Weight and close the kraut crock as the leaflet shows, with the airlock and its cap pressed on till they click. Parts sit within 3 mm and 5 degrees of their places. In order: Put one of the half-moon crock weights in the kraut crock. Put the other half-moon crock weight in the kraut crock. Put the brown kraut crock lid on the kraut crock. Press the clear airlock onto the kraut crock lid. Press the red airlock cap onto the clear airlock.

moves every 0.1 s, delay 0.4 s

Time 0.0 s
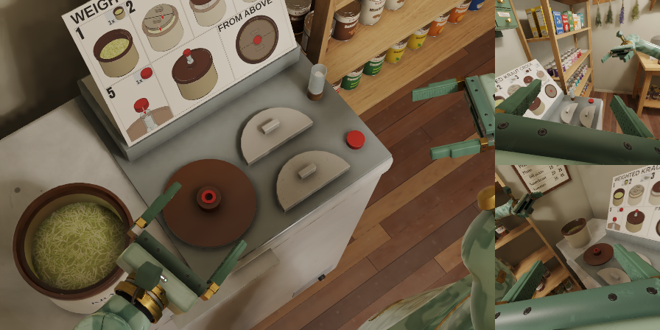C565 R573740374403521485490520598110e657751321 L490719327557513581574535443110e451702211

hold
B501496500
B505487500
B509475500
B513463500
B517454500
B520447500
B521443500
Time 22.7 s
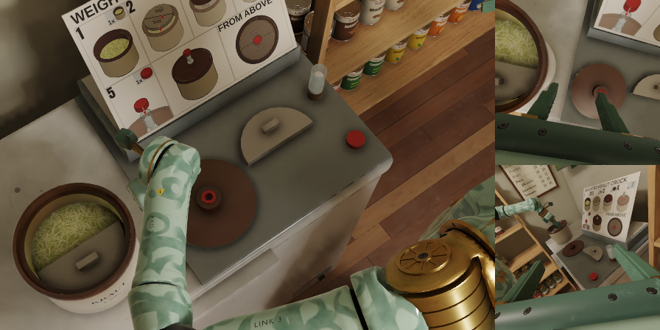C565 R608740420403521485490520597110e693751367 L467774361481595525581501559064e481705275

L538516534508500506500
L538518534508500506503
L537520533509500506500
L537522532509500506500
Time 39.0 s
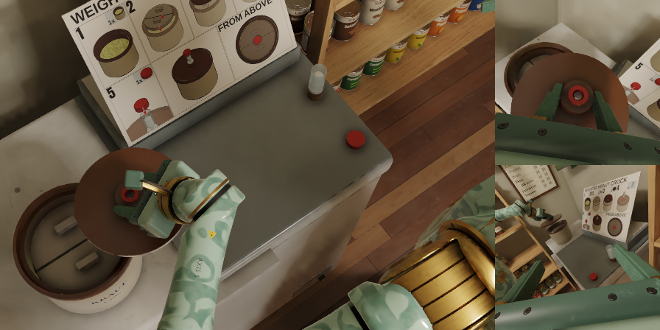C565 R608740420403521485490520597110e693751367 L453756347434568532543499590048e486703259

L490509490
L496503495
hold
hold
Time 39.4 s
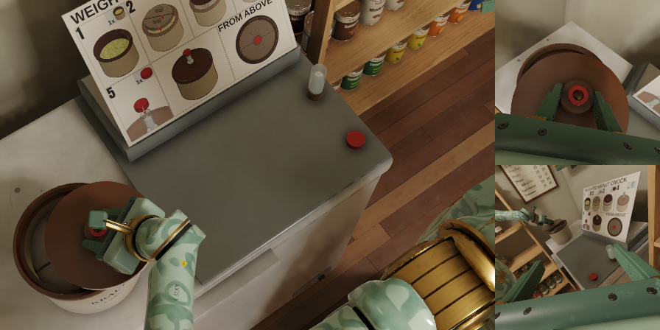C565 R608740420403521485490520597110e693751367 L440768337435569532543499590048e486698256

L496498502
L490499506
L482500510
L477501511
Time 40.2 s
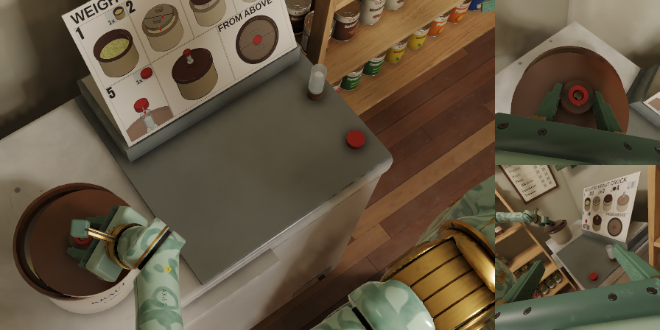C565 R608740420403521485490520597110e693751367 L432772337434569531543500590048e487703257

L502503499
hold
hold
hold
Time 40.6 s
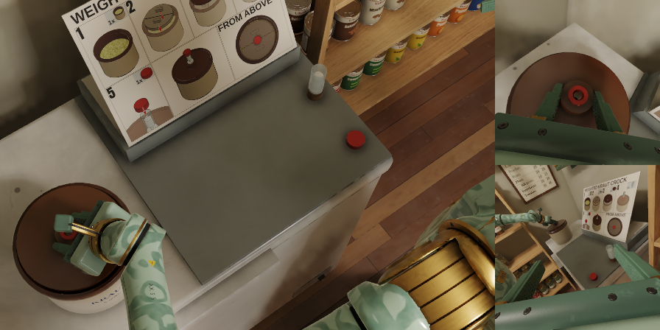C565 R608740420403521485490520597110e693751367 L426776339434569531542500591048e487710260

L501499500
L501501501
L501501500
L501502500500500500520
hold
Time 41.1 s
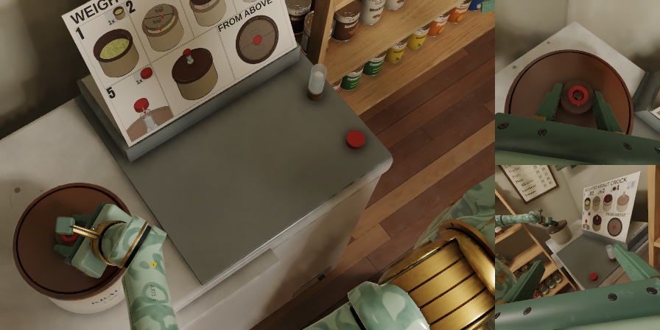C565 R608740420403521485490520597110e693751367 L426777339434569531542500591048e488710260

hold
hold
hold
hold
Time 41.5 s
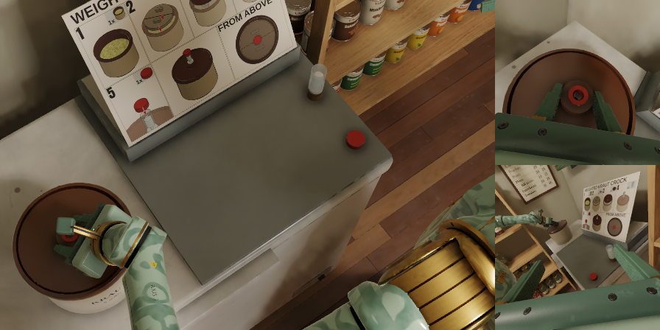C565 R608740420403521485490520597110e693751367 L426778339434568531542500591049e488712261

hold
hold
L502494499
L506487499
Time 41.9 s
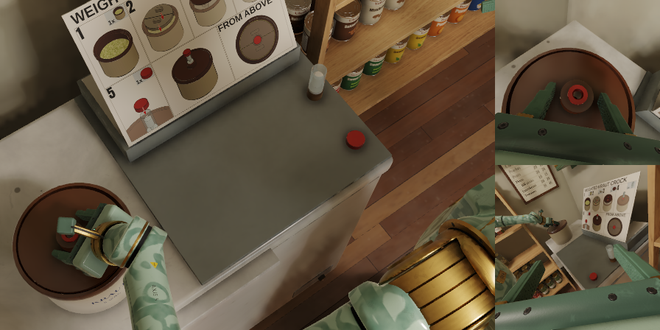C565 R608740420403521485490520597110e693751367 L427779339434569531542500591068e488712261

L513477503500502500500
L521469509500503500500
L529467516500504500500
L535471522500504500500
L539477526500504501500
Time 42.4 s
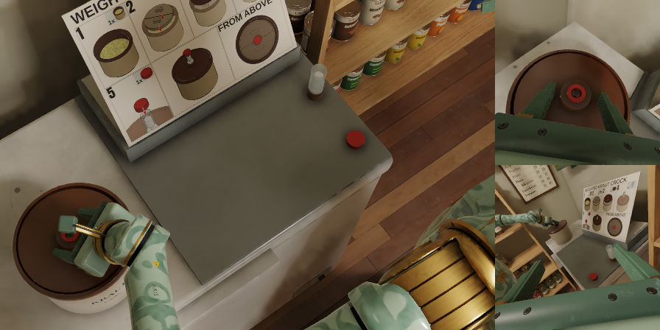C565 R608740420403521485490520597110e693751367 L429775339434569531543500590068e487709260

L542483529501505500500
L543487532501505500500
L544491533500505500500
L544495533500504500500
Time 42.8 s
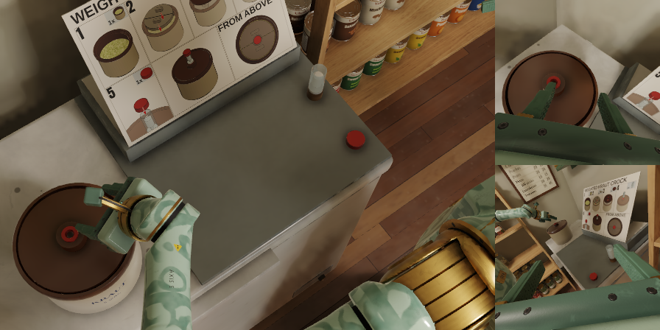C565 R608740420403521485490520597110e693751367 L442762347436568535548500588068e486703259

L544498533500504501497
L544500533500505501497e515538533
L544502533501505500500e518536535
L544505533501505500500
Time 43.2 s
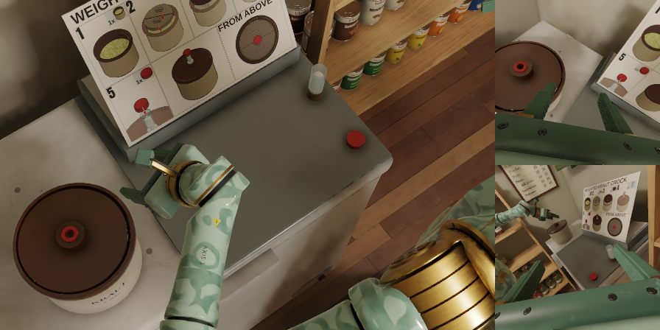C565 R608740420403521485490520597110e693751367 L460757361438568540554500584068e487714265

L543507532500505501500
L543508532500504500500
L542509533501504500500
L542511533501505500500
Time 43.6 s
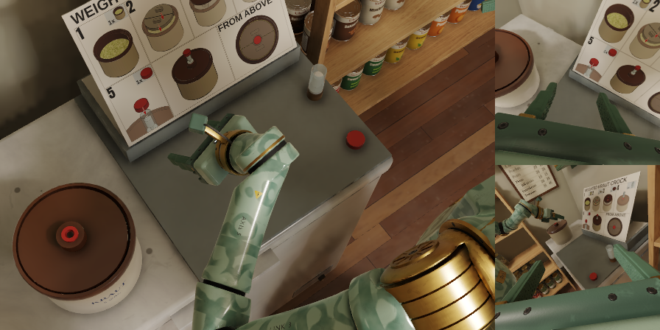C565 R608740420403521485490520597110e693751367 L479757375441567544560500580065e493730280

L542513532500505500500
L542515531500505500500
L541517531501505501500
L540519530501505501500
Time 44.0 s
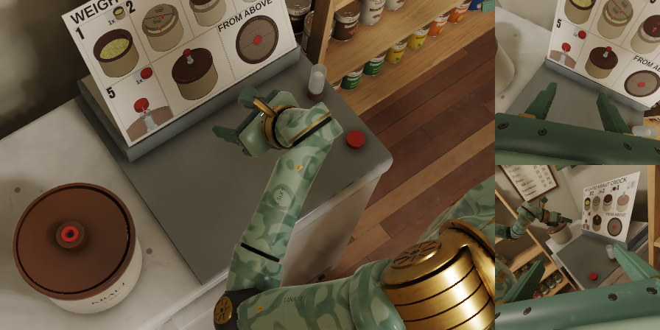C565 R608740420403521485490520597110e693751367 L498761390443567548565500576065e502741296

L540521529501505500500
L538524529501504499500
L537526528501504500500
L535529527500505500500
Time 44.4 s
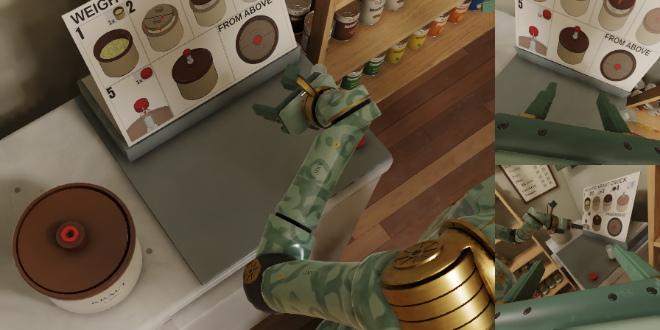C565 R608740420403521485490520597110e693751367 L516768404446566552570501572065e513746311

L533532525500505500500
L528535520501505499500
L522534515501504499500
L514526510500503499500
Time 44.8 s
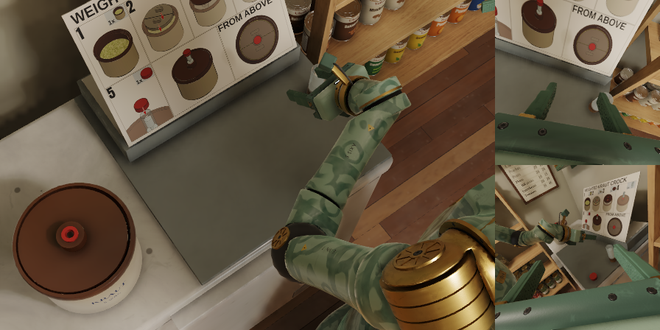C565 R608740420403521485490520597110e693751367 L532779418449565556574501567065e523748323

L508516506500502499500
L503508502
hold
hold
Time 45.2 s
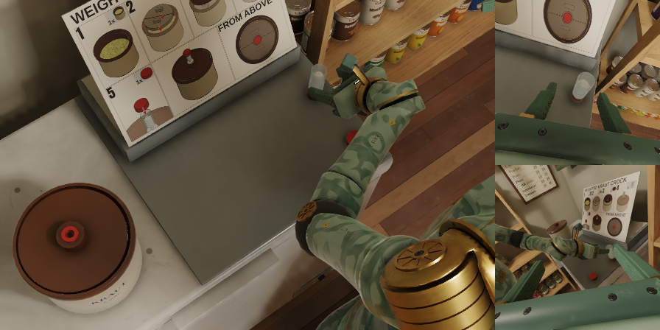C565 R608740420403521485490520597110e693751367 L544793426452565559578500563065e533746331

hold
hold
hold
hold
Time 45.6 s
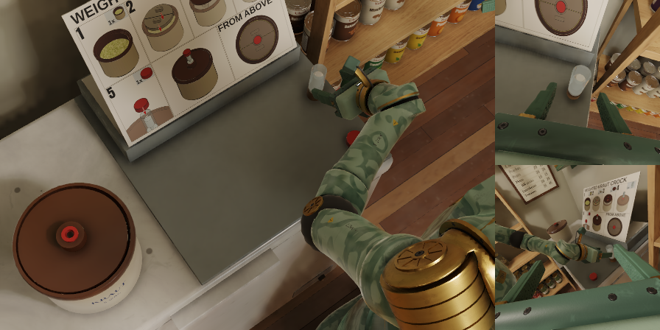C565 R608740420403521485490520597110e693751367 L545796427453565560579500562065e535746333

L500501500
hold
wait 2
L498501502
L496504506
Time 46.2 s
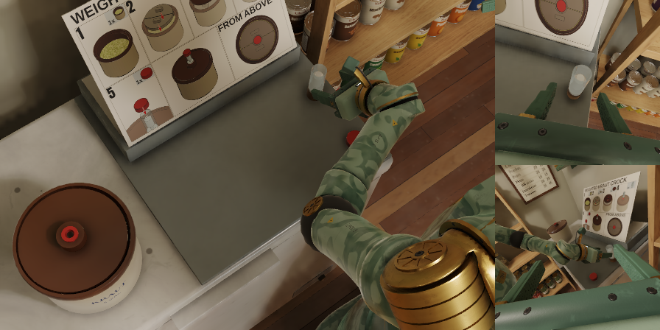C565 R608740420403521485490520597110e693751367 L545796427453565560579500562065e535746333

L492509511
L490512514
L490511514
L491510511
L493507508
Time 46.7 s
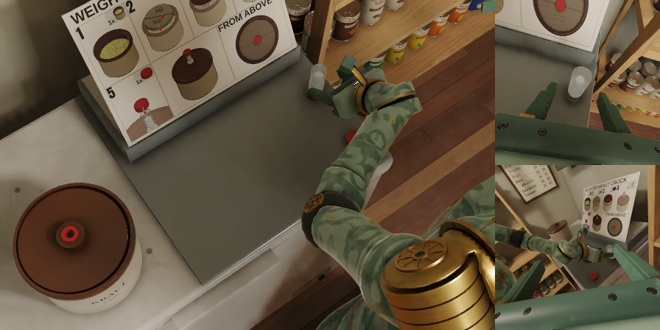C565 R608740420403521485490520597110e693751367 L544798429453565560579500562065e535745334

L495505505
hold
hold
hold
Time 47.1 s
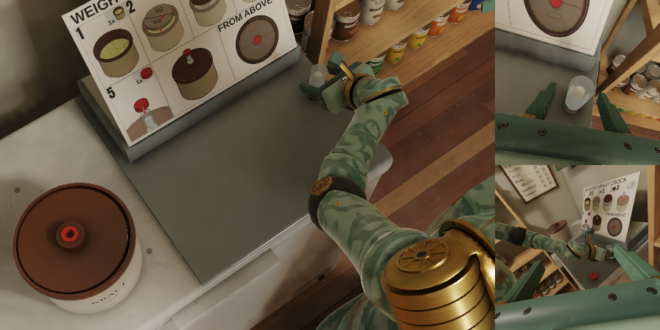C565 R608740420403521485490520597110e693751367 L539803435453565560579500562065e537742340

L500500500500500500460
L500500500500500500460
L500499500500500500460
L500499499500500500469
hold
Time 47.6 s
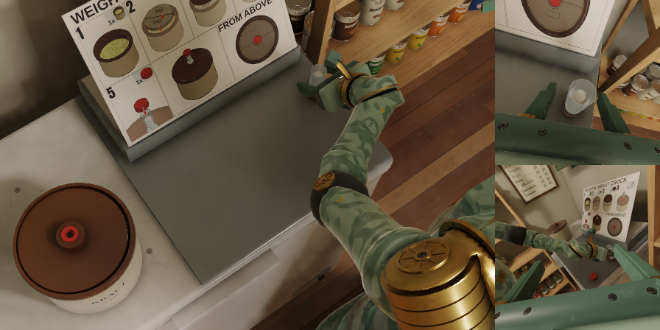C565 R608740420403521485490520597110e693751367 L538804436454565560579500562065e538741341

L500500500
hold
hold
hold
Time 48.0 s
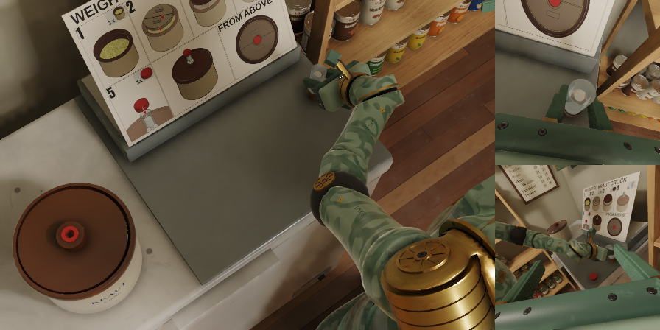C565 R608740420403521485490520597110e693751367 L538804436454565560579500562030e538741341

L500493500
L499487499
L496481498
L489477496
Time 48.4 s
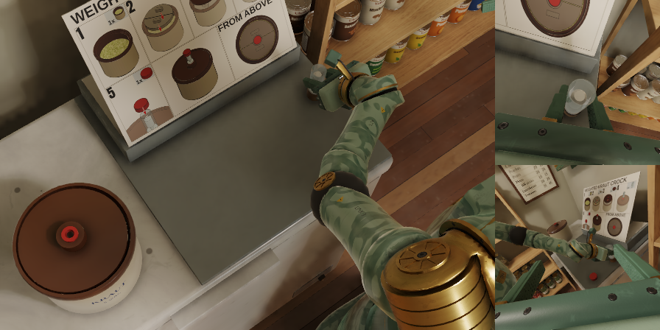C565 R608740420403521485490520597110e693751367 L538804436454565560579500562030e538741341

L475476489500500501500
L464478484
L458481479e459497476
L456482476
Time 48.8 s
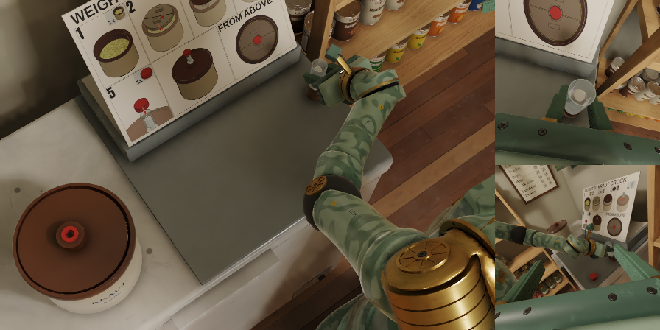C565 R608740420403521485490520597110e693751367 L537798436454566560579500561030e535741340

L456482474
L457483472
L458484471
L457485471
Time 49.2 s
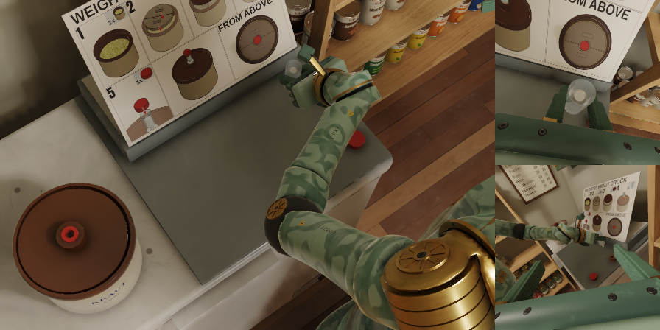C565 R608740420403521485490520597110e693751367 L522788428454565560579500561030e521741331

L458486471
L458485470
L459485469
L459486468
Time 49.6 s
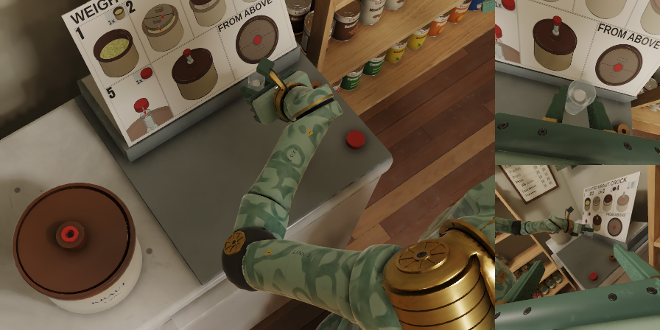C565 R608740420403521485490520597110e693751367 L503781415454565560579500561030e505738317

L459486468
L459486469
L459487468
L460487467
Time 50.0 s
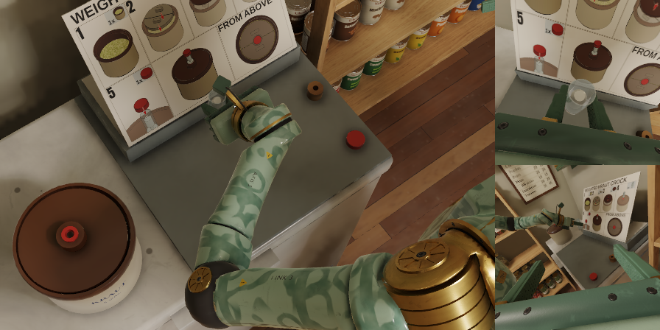C565 R608740420403521485490520597110e693751367 L485775402454565560579500561030e493730302

L461487466
L461487466
L461488466
L462488465
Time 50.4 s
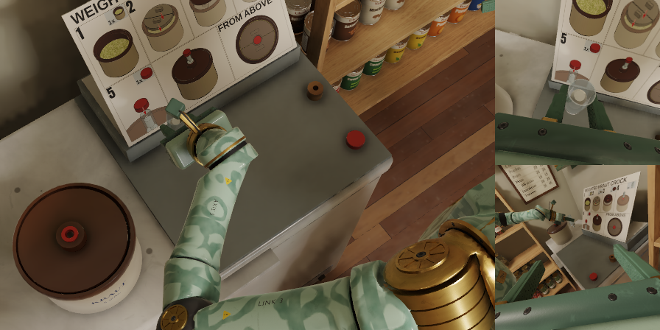C565 R608740420403521485490520597110e693751367 L468769388454565560579500561030e485719287

L462489463
L463490462
L464491462
L466492461
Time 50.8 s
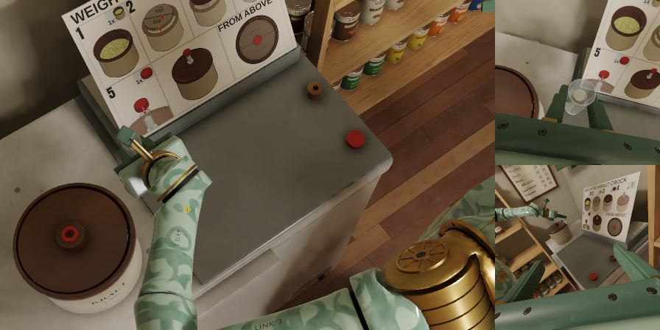C565 R608740420403521485490520597110e693751367 L451764373454565560579500561030e482706273

L471495461
L477498463
L485500473
L491500483
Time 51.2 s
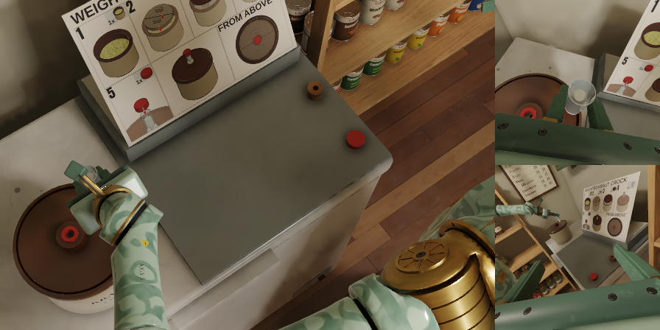C565 R608740420403521485490520597110e693751367 L435760356454566560579500561030e482695262

L496500493500499500500
hold
hold
hold
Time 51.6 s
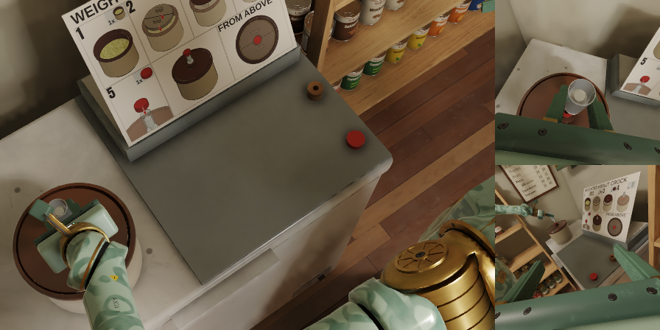C565 R608740420403521485490520597110e693751367 L427759342454566560579500561030e484687256

hold
hold
L501499500
hold
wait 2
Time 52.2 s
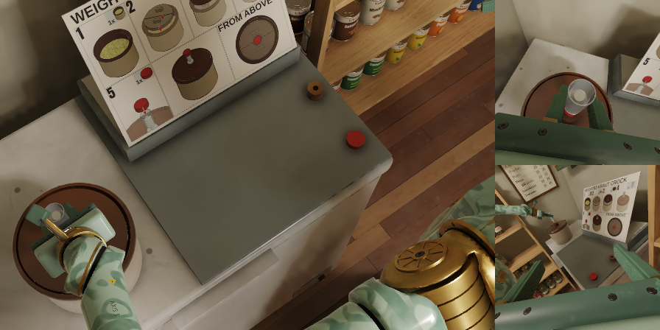C565 R608740420403521485490520597110e693751367 L426759341453566559579500562030e485687255

L500504500
L500508500
L500509500
L500509499
L501509499
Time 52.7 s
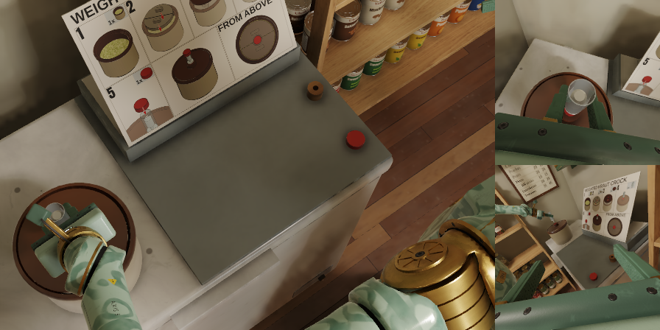C565 R608740420403521485490520597110e693751367 L426759341453566559579500562030e485686255

L501510500
L500513500
L500514500
L501514500
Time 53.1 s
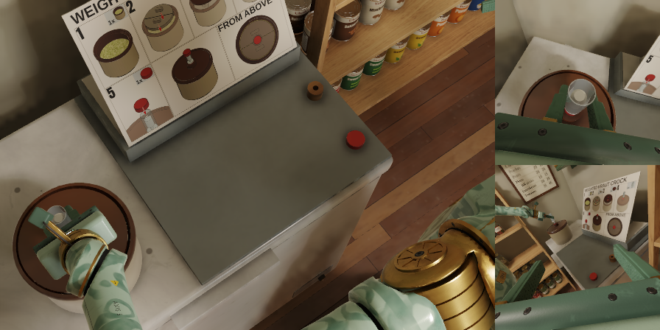C565 R608740420403521485490520597110e693751367 L426763341453565559579500562030e484688256

L501515499
hold
hold
L500509500
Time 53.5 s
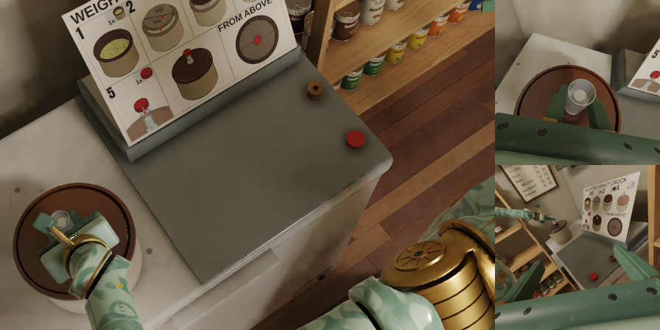C565 R608740420403521485490520597110e693751367 L426768341453565560579500562030e484691258

L500503500
L501500500
L501497500
L502496499
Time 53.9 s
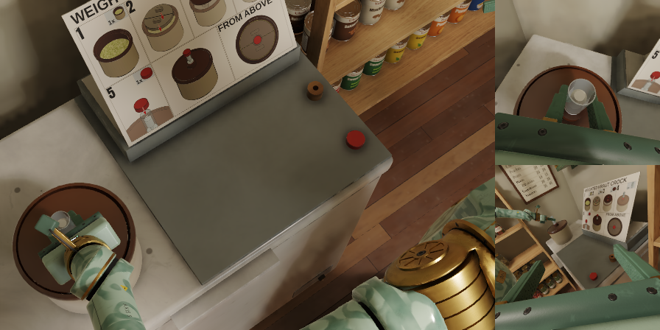C565 R609740420403521485489520597110e693751367 L426768341452564560578500562030e484692258

hold
hold
hold
L501497500
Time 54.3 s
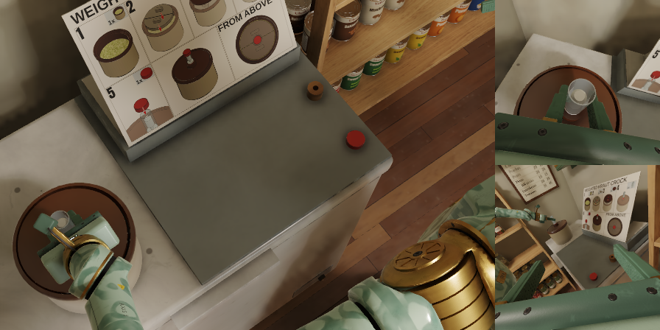C565 R608740420403521485490520597110e693751367 L426768341453565560579500562030e484691258

hold
L500499500
L500500500500500500523
L500500500500500500500
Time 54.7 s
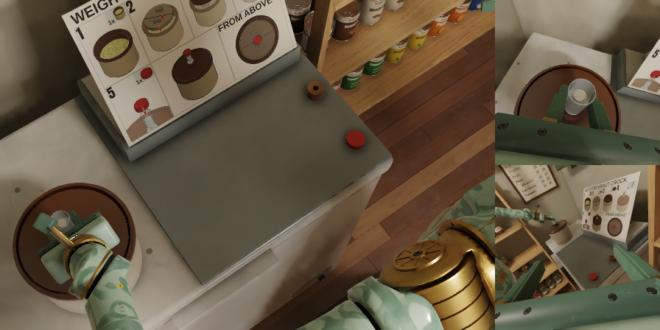C565 R608740420403521485490520597110e693751367 L426768341453566559579500562030e484691257

hold
hold
L501501499
hold
hold
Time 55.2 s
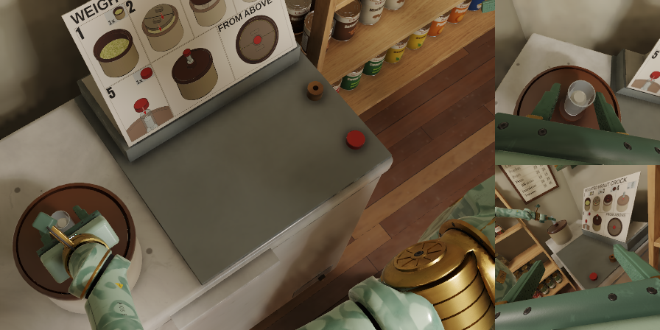C565 R608740420403521485490520597110e693751367 L426767341453565560579500562053e484691258

hold
L503496496
L507491492
L513482488
L519473487
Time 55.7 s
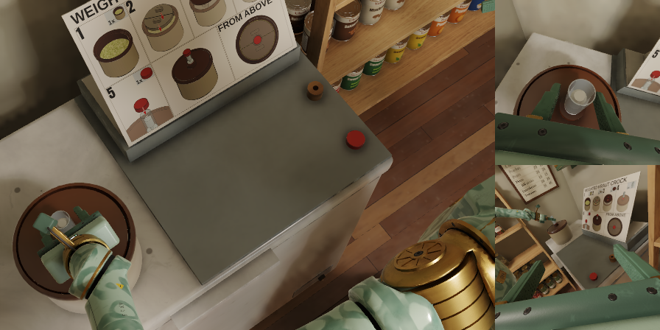C565 R608740420403521485490520597110e693751367 L426768341453565559579500562053e484691258

L526467497
L532466511
L538478522500499500500
L542493528500499499503
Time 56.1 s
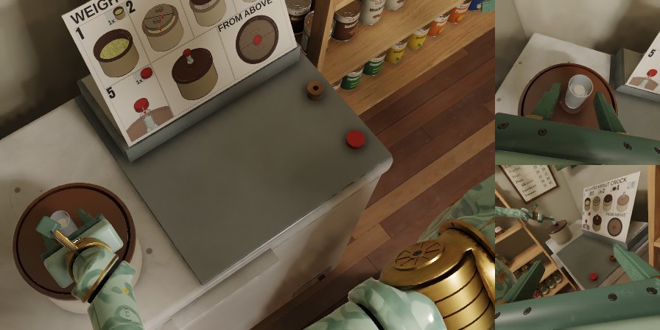C565 R608740420403521485490520597110e693751367 L429764338453566559578500562053e485686254

L543503530
L543510529500500500500
L543513529499500500500
L543516528499499500503
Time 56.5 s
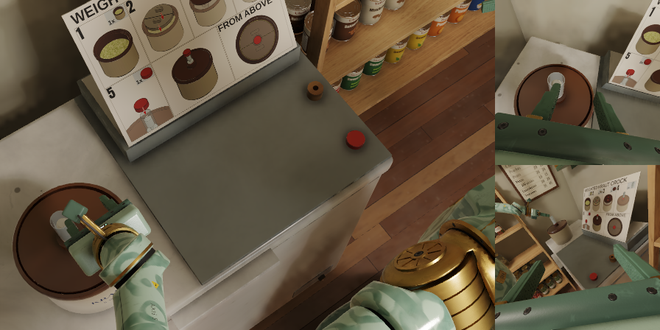C565 R608740420403521485490520597110e693751367 L442751341453565559578500563053e488677250

L543518528
L543520527e496539530
L542521525500499499500
L542520525500499499504
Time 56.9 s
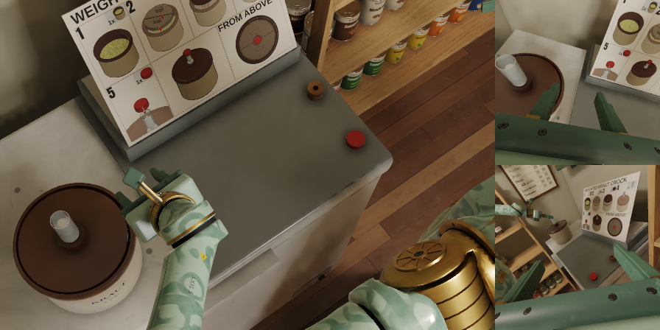C565 R608740420403521485490520597110e693751367 L461754354452566558578500563056e484688256

L542522524
L542523524
L542523523
L542523522500499500504
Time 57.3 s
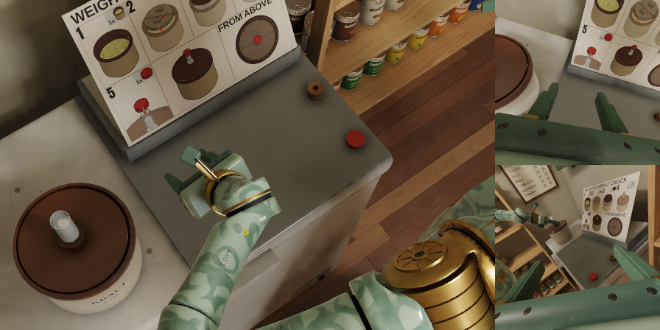C565 R608740420403521485490520597110e693751367 L479763366452566558577500564059e483705269

L542524521
L543524520
L543524520499500500500
L543524519499499500500
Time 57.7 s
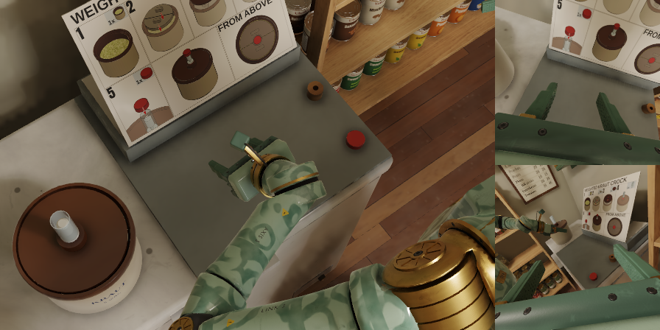C565 R608740420403521485490520597110e693751367 L497773377452567557576500565063e488724284

L543524518
L544524518
L545525517500500499500
L544524516
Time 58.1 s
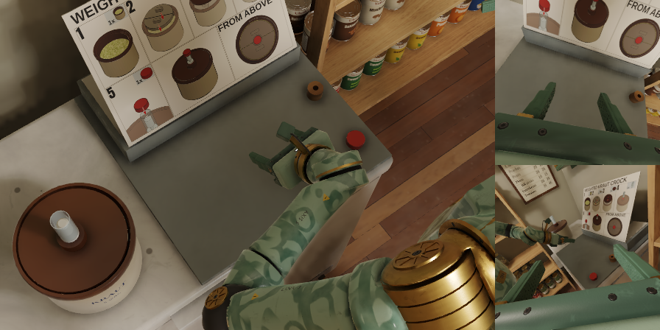C565 R608740420403521485490520597110e693751367 L516783386451567556576500566067e500739297

L544524515e537510524
L543524515500499500500e538507524
L540522513
L537519511
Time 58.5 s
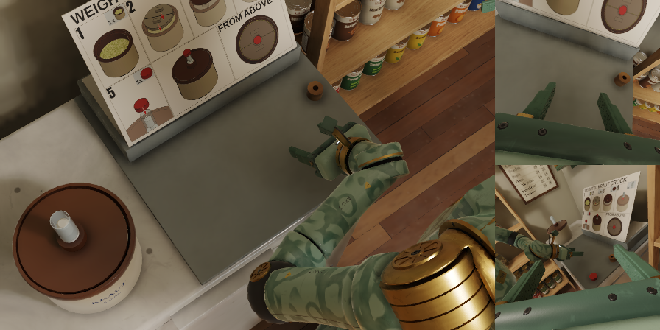C565 R608740420403521485490520597110e693751367 L535794395450567555575500567067e516749309

L526514508500500499500
L515508504
L507504501
hold
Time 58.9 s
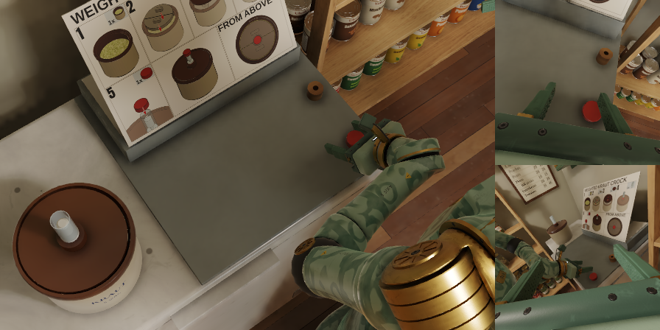C565 R608740420403521485490520597110e693751367 L553805402450567555574501568067e533753319

hold
hold
hold
hold
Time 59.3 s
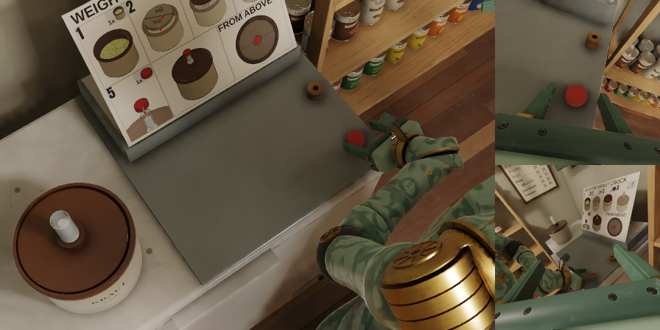C565 R608740420403521485490520597110e693751367 L561809404450567554574500568067e541753323

L499499500
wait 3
L498506502
L497511504
L497512505
L497511504
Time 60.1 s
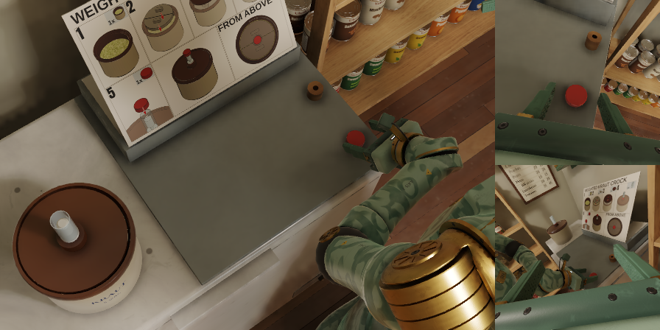C565 R608740420403521485490520597110e693751367 L561809404450567555574500568067e541753323

L498506502
hold
hold
L500500500500500500460
